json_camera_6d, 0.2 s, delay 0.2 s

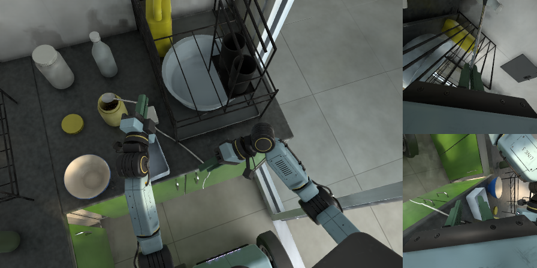R 16 108 953, -77 47 43, -54 -14 -83, 36. L -175 -102 899, 5 -90 44, -37 -42 -83, 5. Camera 1824, 6 -33 -94
{"right": {"position": [0.016, 0.108, 0.953], "rotation": [0.329, 0.874, -0.357, -0.540, -0.136, -0.831], "gripper": 0.036}, "left": {"position": [-0.175, -0.102, 0.899], "rotation": [-0.930, 0.121, 0.348, -0.365, -0.425, -0.828], "gripper": 0.005}}

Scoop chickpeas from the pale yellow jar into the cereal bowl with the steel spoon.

{"right": {"position": [0.016, 0.108, 0.953], "rotation": [0.330, 0.874, -0.358, -0.540, -0.136, -0.830], "gripper": 0.036}, "left": {"position": [-0.210, -0.122, 0.888], "rotation": [-0.758, 0.283, 0.587, -0.643, -0.469, -0.605], "gripper": 0.000}}
